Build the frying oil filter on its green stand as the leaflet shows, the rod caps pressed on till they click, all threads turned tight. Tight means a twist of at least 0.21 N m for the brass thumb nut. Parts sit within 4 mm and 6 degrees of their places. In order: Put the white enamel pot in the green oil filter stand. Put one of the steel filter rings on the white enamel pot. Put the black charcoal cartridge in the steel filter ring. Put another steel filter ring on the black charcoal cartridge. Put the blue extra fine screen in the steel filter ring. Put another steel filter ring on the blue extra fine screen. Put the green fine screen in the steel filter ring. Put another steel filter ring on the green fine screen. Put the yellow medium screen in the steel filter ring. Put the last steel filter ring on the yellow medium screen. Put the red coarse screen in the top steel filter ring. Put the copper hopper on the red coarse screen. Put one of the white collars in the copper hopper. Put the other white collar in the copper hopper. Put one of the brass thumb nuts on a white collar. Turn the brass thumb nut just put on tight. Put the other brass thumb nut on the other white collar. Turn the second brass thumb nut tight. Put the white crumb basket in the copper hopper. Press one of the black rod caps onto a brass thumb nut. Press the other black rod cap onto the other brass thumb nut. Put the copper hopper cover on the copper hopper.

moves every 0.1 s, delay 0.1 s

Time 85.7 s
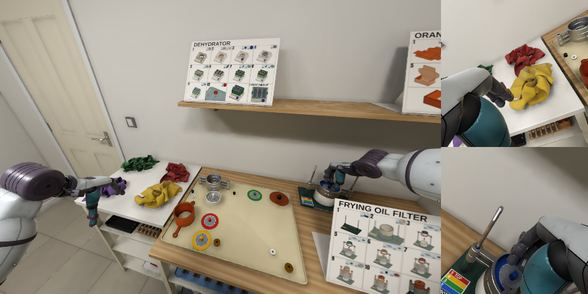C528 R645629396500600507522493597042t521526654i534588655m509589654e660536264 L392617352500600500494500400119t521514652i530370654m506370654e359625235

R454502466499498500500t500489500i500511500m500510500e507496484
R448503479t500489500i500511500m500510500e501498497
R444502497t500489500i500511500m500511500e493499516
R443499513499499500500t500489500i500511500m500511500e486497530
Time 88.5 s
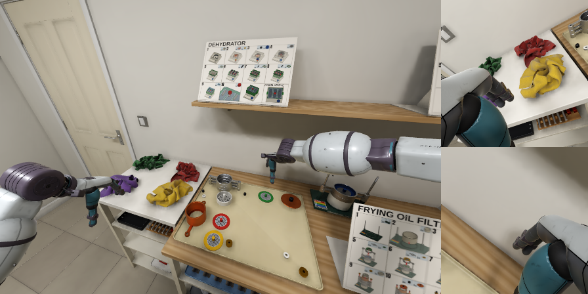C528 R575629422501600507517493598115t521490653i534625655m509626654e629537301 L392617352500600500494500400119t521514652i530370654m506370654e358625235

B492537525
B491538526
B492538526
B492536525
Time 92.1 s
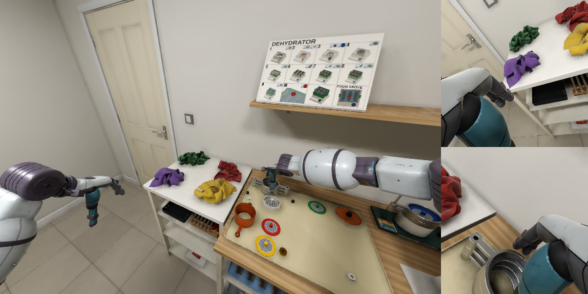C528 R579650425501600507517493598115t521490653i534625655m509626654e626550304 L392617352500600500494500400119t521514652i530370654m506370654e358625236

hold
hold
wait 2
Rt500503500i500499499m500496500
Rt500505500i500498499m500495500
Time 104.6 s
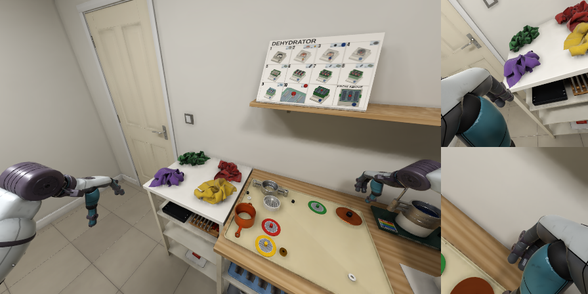C528 R672631382502600505530495595041t521526653i534587654m509587654e667541246 L392617352500600500494500400119t521514652i530370654m506370654e358625235

R448518518500503500500t500504500i500497500e489502529
R449522516499502500500t500501500i500499500m500499500e489507529
R458522514t500508498i499497499m500497499e489509526
R469518511t500503500i500499500m500499500e491508520
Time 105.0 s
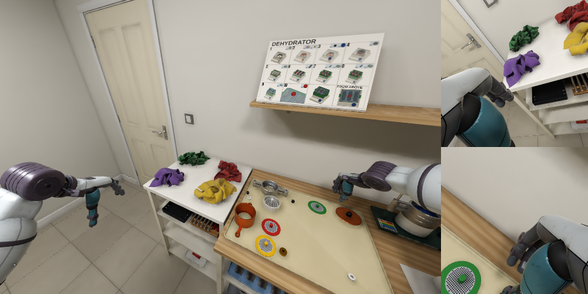C528 R649640390501600503534497594031t521531653i534583654m509583654e662543260 L392617351500600500494500400119t521514652i530370654m506370654e358625235

R482513506t500504499i500499500m500498499e494506512
R492508502t500498501i500501501m500501501e497504506
Ri500500501e500501501
hold
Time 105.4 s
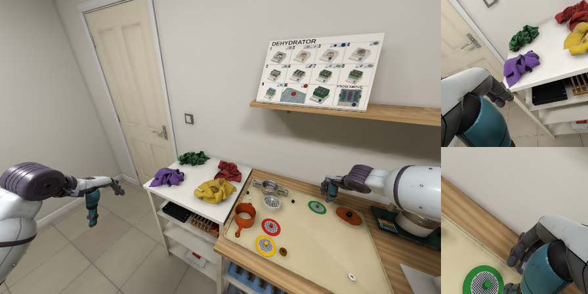C528 R642645392501600503534497594026t522535653i534582654m509581654e660545264 L392617352500600500494500400119t521514652i530370654m506370654e358625235

Ri500499500
R499501501
R497510501
R493521501
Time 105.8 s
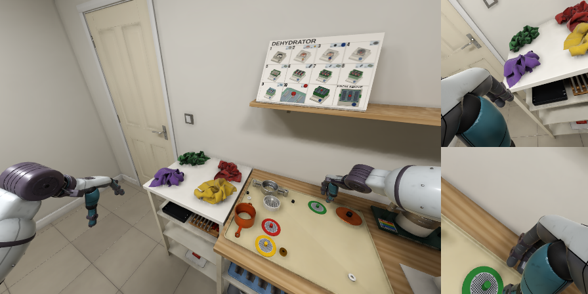C528 R642644392501600503534496594029t521533654i533582655m509582655e660545263 L392617351500600501494501400119t521514652i530370654m506370654e358625235

R491529502
R489531504e493514512
R491528502e494512510
R494520502501500500500e495509507
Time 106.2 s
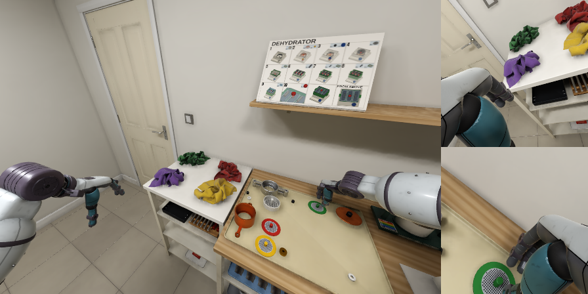C528 R638656393501600503534497594029t521533654i533582655m509582655e657551268 L392617352500600500494500400119t521514652i530370654m506370654e358625235

R497514501
R499513500
R500509499
hold
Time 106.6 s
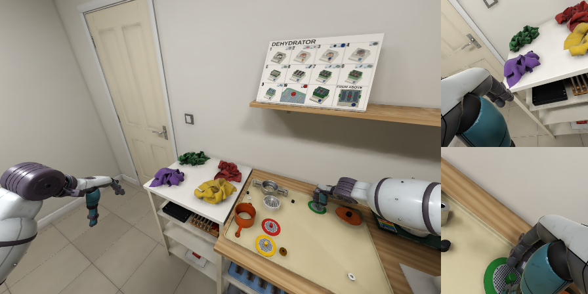C528 R637662394501600504534496594029t521533654i533582655m509582655e657554270 L392617352500600500494500400119t521514652i530370654m506370654e359625236

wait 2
Rt500504500i500495500m500495500
Rt500506500i500494500m500494500
Ri500494500m500494500
Rt500506500i500494500m500494500
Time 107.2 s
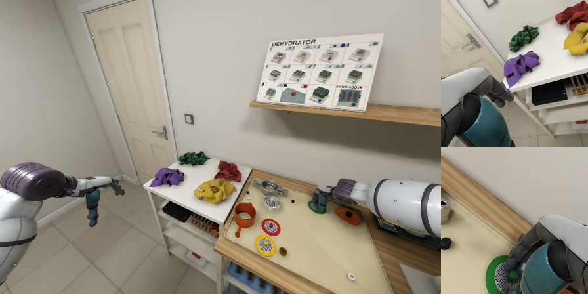C528 R637663394501600504534496594020t521537654i534577655m509577655e657554270 L392617352500600500494500400119t521514652i530370654m506370654e359625236

Rt500506500i500494500m500494500
Rt500506499i500498499m500494499
Rt500506499m500499499
Rt500505500
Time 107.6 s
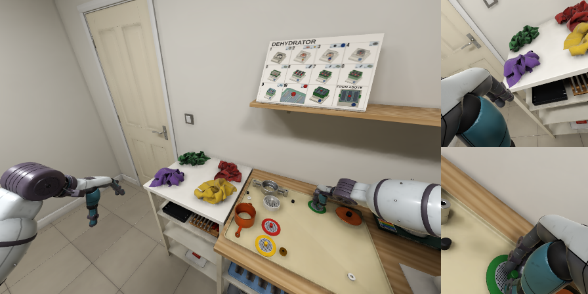C528 R637663394501600504534496594008t521543653i534572655m509571655e657554270 L392617352500600500494500400119t521514652i530370654m506370654e359625236

hold
Rt500504500i500501500
Rt500506500
Rt500503499i500499500m500498499
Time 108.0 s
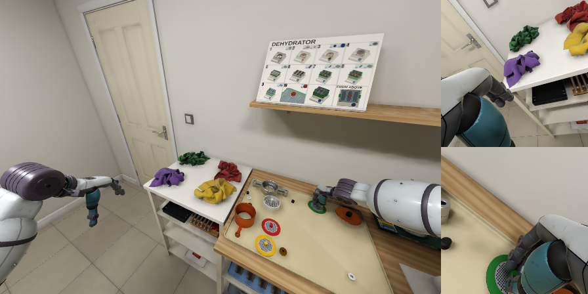C528 R637663394501600504534496594006t522547654i534574654m509573655e657554270 L392617352500600500494500400119t521514652i530370654m506370654e359625236

Rt500504498i499496499m500496498
hold
Rt500505498i499495499m500495499
Ri500496499
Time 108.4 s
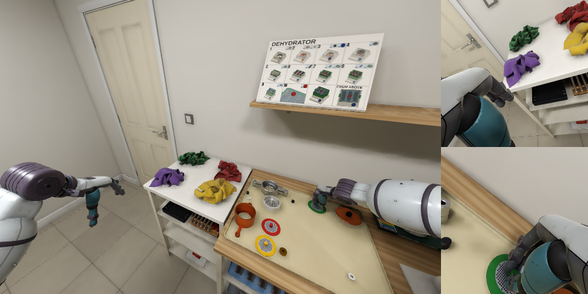C528 R637663394501600504534496594004t522548653i533573654m509572654e657554270 L392617352500600500494500400119t521514652i530370654m506370654e358625236

Rm500497499
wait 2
R502490499
R505479496
R516469488
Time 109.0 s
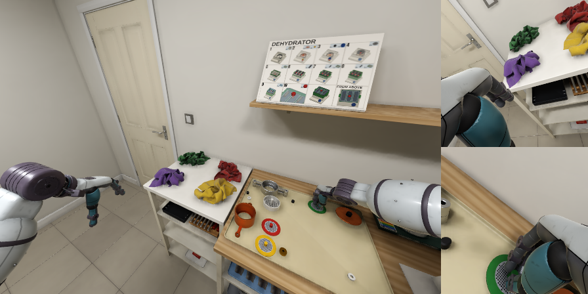C528 R638661393501600504534496594003t521548653i534572654m509571654e658552268 L392617352500600500494500400119t521514652i530370654m506370654e358625235

R525468478e516480470
R534469471500501500500e518481463
R536470470e517483460
R538471469499502501500e516487458
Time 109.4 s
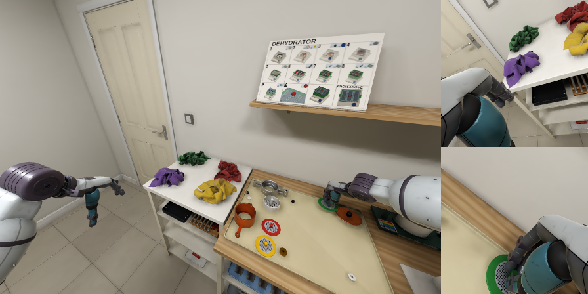C528 R648648384502600504534495594003t521548653i534572654m509571654e665546254 L392617352500600501494501400119t521514652i530370654m506370654e358625235

R538472469499502501500e514489458
R538474469e512492458
R538472470500501500500e510493459
R539474470e509495460
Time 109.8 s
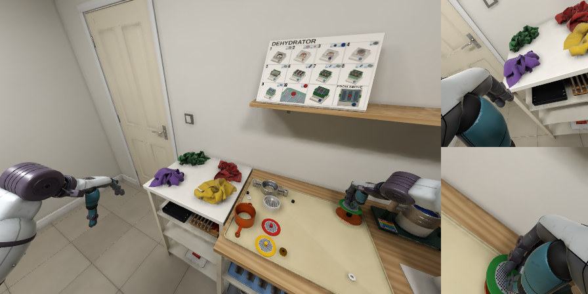C528 R663637372501600504536496593003t521548653i534572654m509571654e670542237 L392617352500600501494501400119t521514652i530370654m506370654e359625235

R541476470499502500500e507496462
R543476473
R545474476500502500500
R547481479
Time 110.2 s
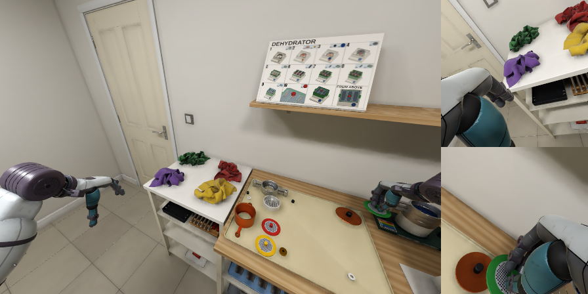C528 R678628362501600504538496592003t521548653i534572654m509571654e672541226 L392617352500600501494501400119t521514652i530370654m506370654e359625236

R549484483
R553485491500501500500e501499496
R554490497e500496506
R554496507500502499500
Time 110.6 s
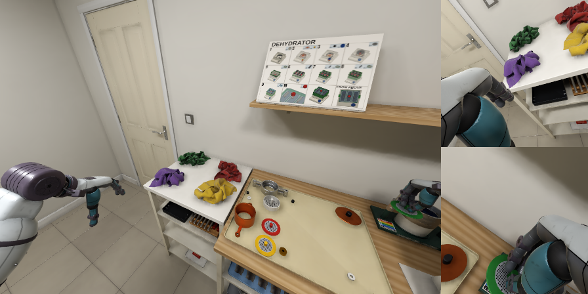C528 R697621356501600504539496592003t521548653i534572654m509571654e673542219 L392617352500600501494501400119t521514652i530370654m506370654e359625236

R553500513
R551505516
R548510515500501499500t501506499
R536514512
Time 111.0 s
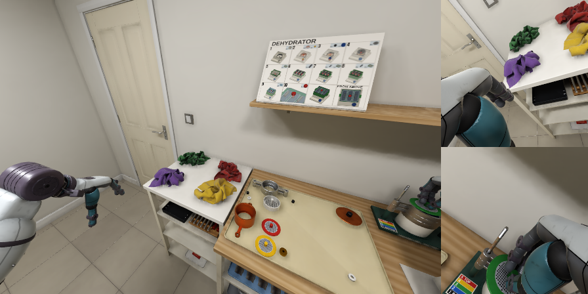C528 R721620360501600504541496591003t521548653i534572654m509571654e671543231 L392617351500600500494500400119t521514652i530370654m506370654e358625235

R522516508500501499500
R509511504
R503504501
hold
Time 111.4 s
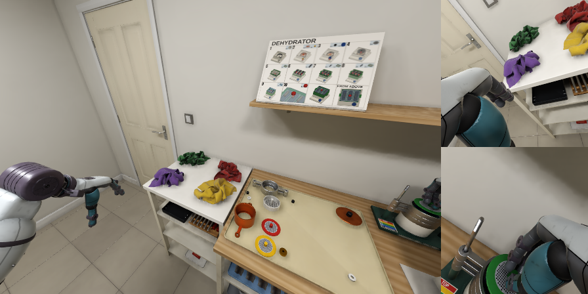C528 R729625362501600504541496591003t522548654i534572654m509571654e670545237 L392617351500600500494500400119t521514652i530370654m506370654e358625235

hold
hold
hold
hold
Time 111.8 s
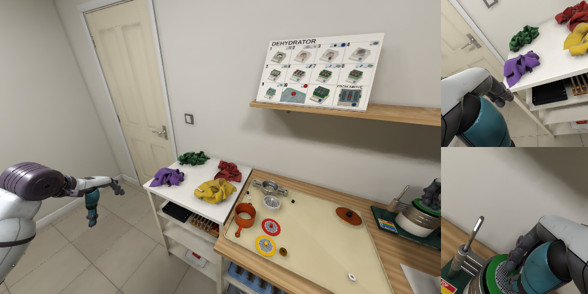C528 R729625362502600504541496591003t522548654i534572654m509571654e670545237 L392617351500600500494501400119t521514652i530370654m506370654e358625235

R500505500
R499510500e499500504
R499513500499500499500
R500511500
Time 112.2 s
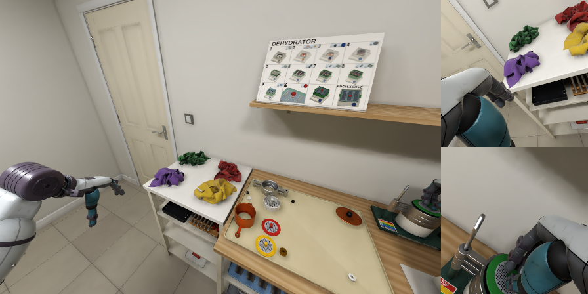C528 R729628363502600504541496591003t522548654i534572654m509571654e670546239 L392617352500600500494500400119t521514652i530370654m506370654e358625236

R500512500
R500511500
R500507500
hold
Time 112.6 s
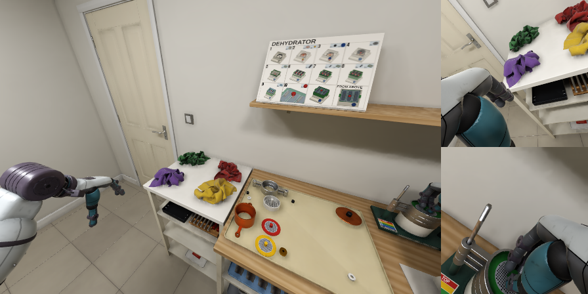C528 R729632363503600503541496591003t522548654i534572654m509571654e669547240 L392617352500600500494500400119t521514652i530370654m506370654e358625235

hold
R500501500
hold
Rt501503499i499498499m500499499
Rt500501500i500500501m500499500
Rt500499500i500501500m500501500
hold
Rt500498500i500501500m500501500
Ri500502500m500502500
